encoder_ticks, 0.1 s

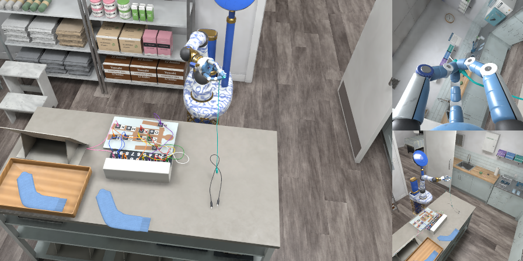R joints 28 5 22 70 83 54 107, 591 132 709, 67 73 8, 4 8 -100, 1, tips 0 -6 143, 10 1 144, -10 0 144. Torso joints 525. Base. Camera 1849 149 1796, -64 -7 -76, -12 99 1
2366,2102,2298,2849,2992,2661,3261,1,0,-6,143,10,1,144,-10,0,144,525,0,0,2048

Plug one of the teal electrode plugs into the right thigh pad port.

2333,2154,2302,2705,2931,2641,3351,17,0,10,132,-17,-10,124,17,-10,124,525,0,0,2048
